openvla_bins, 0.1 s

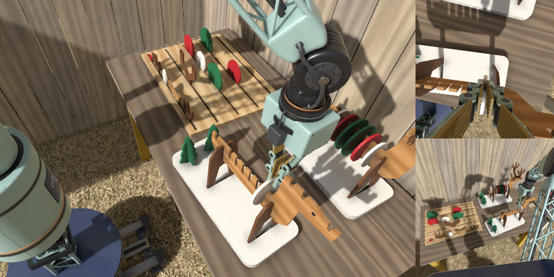R 171 94 736, -2 65 76, 54 65 -54, 6. Base. Camera 875, 1 -65 -76

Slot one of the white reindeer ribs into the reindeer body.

128 132 132 128 128 128 0 128 128 128
